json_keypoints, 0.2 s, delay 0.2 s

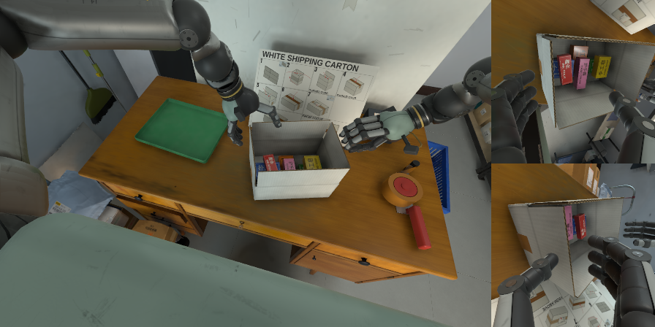R 568 -174 211, -25 73 -64, -21 60 77, 40, tips 0 -29 145, 23 28 147, 0 28 147, -23 28 146. L 527 95 239, 13 -40 -91, 28 -86 42, 100, tips 0 60 145, 23 -58 146, 0 -58 146, -23 -58 146. Base. Head 15 57. Camera 123 18 701, 52 14 -84, 26 -96 0
{"right": {"points": [597.7, -262.0, 287.9, 574.4, -192.5, 188.3, 562.0, -156.4, 234.5], "thumb": [0.0, -29.5, 144.7], "index": [23.0, 28.1, 146.5], "middle": [0.0, 28.1, 146.7], "ring": [-23.0, 28.2, 146.4]}, "left": {"points": [511.2, 143.1, 347.8, 543.3, 43.6, 263.9, 510.1, 147.0, 213.8], "thumb": [0.0, 59.6, 145.1], "index": [23.0, -58.0, 146.5], "middle": [0.0, -57.7, 146.4], "ring": [-23.0, -57.8, 146.4]}, "base": [0.0, 0.0, 0.000], "head": [0.268, 0.999]}

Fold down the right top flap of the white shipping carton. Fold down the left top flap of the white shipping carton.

{"right": {"points": [590.4, -244.0, 272.2, 567.5, -174.2, 172.6, 555.5, -138.0, 218.7], "thumb": [0.0, -29.9, 144.7], "index": [23.0, 28.3, 146.4], "middle": [0.0, 28.2, 146.7], "ring": [-23.0, 28.3, 146.3]}, "left": {"points": [517.7, 126.3, 308.1, 549.7, 26.2, 224.9, 516.7, 129.1, 174.1], "thumb": [0.0, 60.4, 144.9], "index": [23.0, -57.8, 146.5], "middle": [0.0, -57.9, 146.5], "ring": [-23.0, -57.5, 146.3]}, "base": [-0.2, 0.0, 0.000], "head": [0.266, 0.998]}
